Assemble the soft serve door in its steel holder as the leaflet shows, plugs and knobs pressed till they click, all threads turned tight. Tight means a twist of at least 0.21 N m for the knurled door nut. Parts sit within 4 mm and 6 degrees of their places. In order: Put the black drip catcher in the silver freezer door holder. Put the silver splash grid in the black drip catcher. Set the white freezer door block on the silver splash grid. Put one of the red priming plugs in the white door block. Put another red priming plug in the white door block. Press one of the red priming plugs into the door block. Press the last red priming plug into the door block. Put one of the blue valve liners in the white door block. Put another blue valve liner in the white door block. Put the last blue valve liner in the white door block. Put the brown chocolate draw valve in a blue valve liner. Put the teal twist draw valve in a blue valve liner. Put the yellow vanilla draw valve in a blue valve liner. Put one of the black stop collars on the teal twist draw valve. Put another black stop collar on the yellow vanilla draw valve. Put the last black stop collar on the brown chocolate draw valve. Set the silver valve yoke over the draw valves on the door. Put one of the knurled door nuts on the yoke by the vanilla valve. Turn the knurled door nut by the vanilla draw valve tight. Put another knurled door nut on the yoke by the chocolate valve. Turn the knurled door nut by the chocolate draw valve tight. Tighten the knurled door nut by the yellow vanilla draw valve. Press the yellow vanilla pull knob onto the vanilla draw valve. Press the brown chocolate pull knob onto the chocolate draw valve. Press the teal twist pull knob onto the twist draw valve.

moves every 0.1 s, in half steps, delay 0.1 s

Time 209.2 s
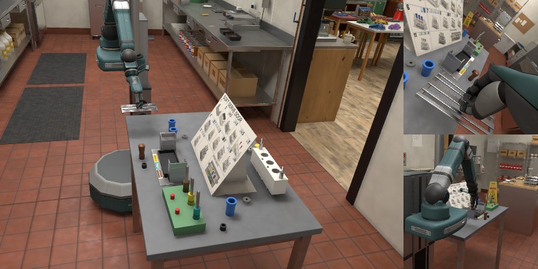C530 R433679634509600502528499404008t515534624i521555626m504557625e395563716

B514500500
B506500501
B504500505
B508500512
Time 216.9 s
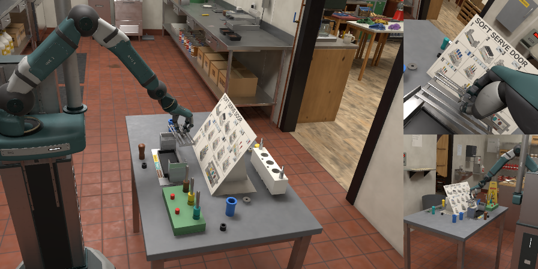C530 R488679576498600508595499531008t515533625i521555626m504557625e408563535

hold
R500482498 B500500500
R498456500
R498420500
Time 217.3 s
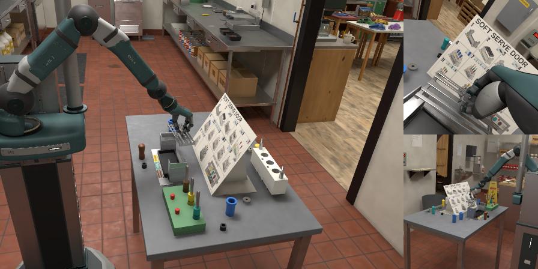C530 R488677576498600508595499531008t515533625i521555626m504557625e407563535

R500390500
R500372500
R498368500
R498368500
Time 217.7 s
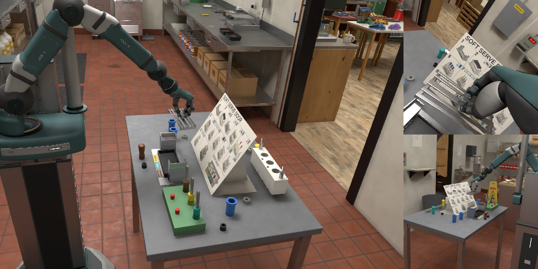C530 R488656576498600508595499531008t515533625i521555626m504557625e397554530

R500368500
R500368500
R500366500
R498368502
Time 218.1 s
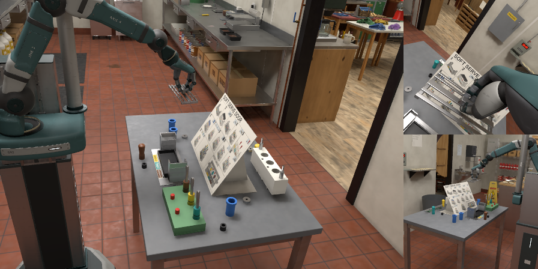C530 R488628576498600508595499531008t515533625i521555626m504557625e386547526

R498378500
R493430495
R490494490500502500500
R488562488502504500500
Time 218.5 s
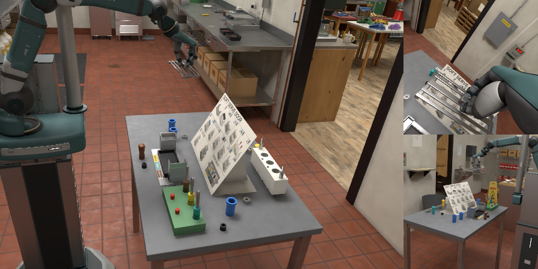C530 R487604576498600508595499531008t515533625i521555626m504557625e381545523

R488608488502504500500
R488632488
R487636486500504502500
R487634486502504502500
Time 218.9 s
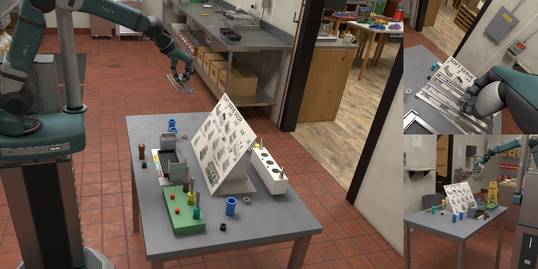C530 R485623574499600509596499529008t515533625i521555626m504557625e382545523

R487634486502504500500
R488634488
R488634488502502500500
R488634488502504500500
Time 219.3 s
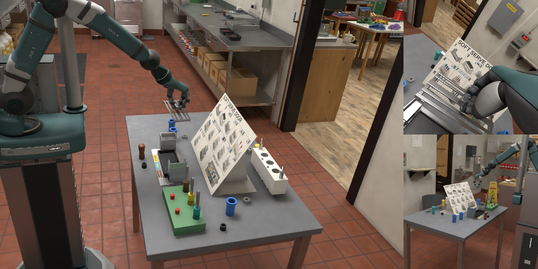C530 R482652571498599510596499526008t515533625i521555626m504557625e390549526

R485632486t504513496
R487632486500502500500
R487630486502502500500
R490616490502504500500
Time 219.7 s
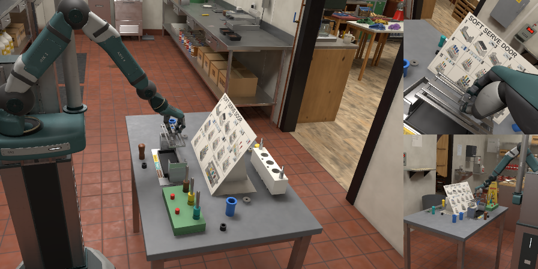C530 R480680568498599511597499524008t515533625i521555626m504557625e404559532

R490598492
R493570493
R497542494
R500520498
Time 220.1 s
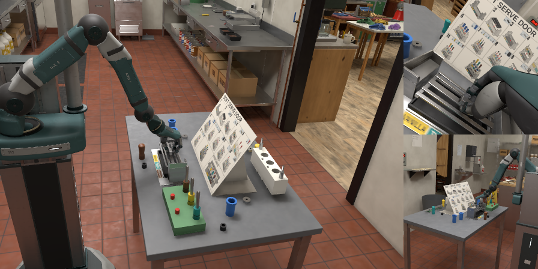C530 R478701567498599512597499523008t516533625i521555626m504557625e415571536

hold
hold
hold
R500502498
R498508498500498498500
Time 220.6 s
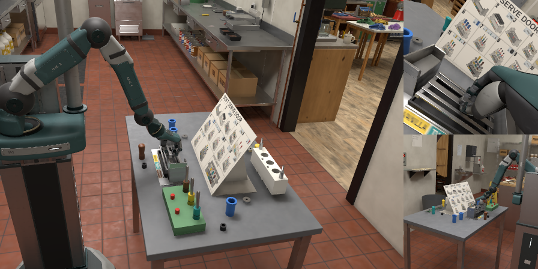C530 R478703567498599512597499523008t516533625i521555626m504557625e416573536

R498512498
R498512500
R500512500
R500512500
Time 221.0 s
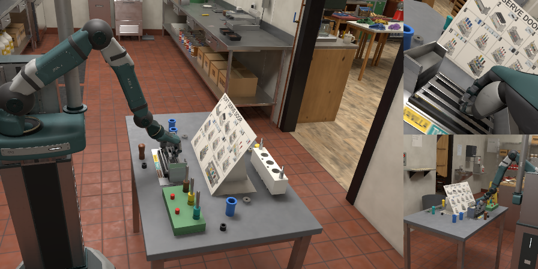C530 R478705566499599511597498523008t516533625i521555626m504557625e417574536

R500512500
R500512500
R500512500
R498512498
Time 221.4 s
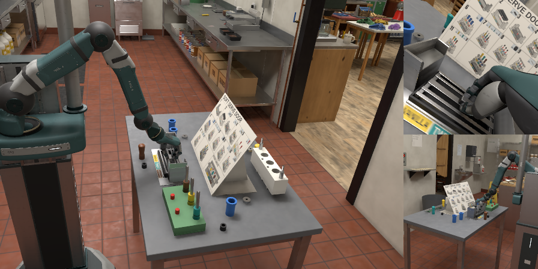C530 R478708567499599511597498523008t516533625i521555626m504557625e418576537

R498514498
R500514500
R500510500
hold
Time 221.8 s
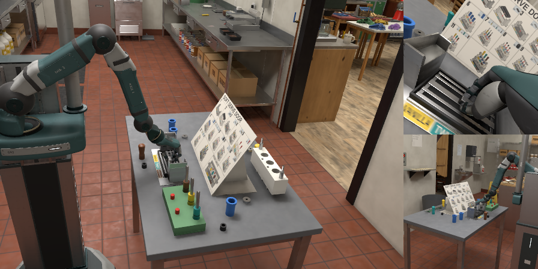C530 R478710566499599511597498523008t516533625i521555626m504557625e420578537

hold
Rt501510497i499492497m500499500
R500502500t500503499i500497499
Rt500499500i500501500m500501500
Rt500497500i500503500m500503500
Rt501495500i500505500m500506500
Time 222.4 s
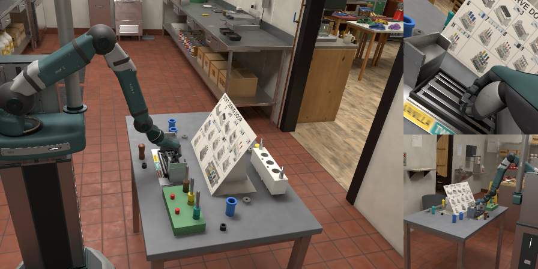C530 R478710566499599511597498523011t515532625i521556626m504558626e420578537

Rt500490500i500513500m500510500
Rt500495500i500510500
hold
Rt500501500
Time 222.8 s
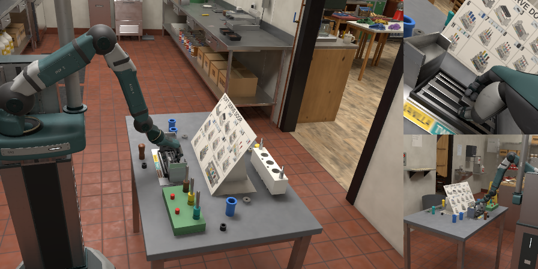C530 R478710566499599511597498523028t515524625i521568626m504567626e420578537

hold
R500498500
R500484500
R496466499t500496500i500505500m500505500
R483440495498498500500t500484500i500516500m500517500
